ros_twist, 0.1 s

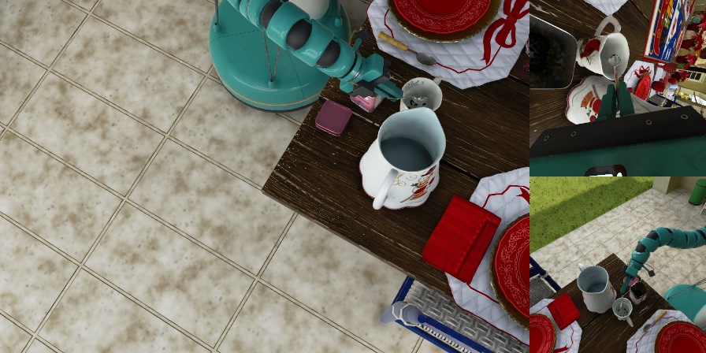R 353 585 166, -20 75 -63, -37 54 76, 7. Camera 933 729 1488, -19 -22 -96, -51 85 -9

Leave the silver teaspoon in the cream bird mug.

twist: {linear: {x: -0.048, y: 0.049, z: 0.002}, angular: {x: -0.08, y: -1.10, z: 0.83}}
gripper: {position: 0.000}
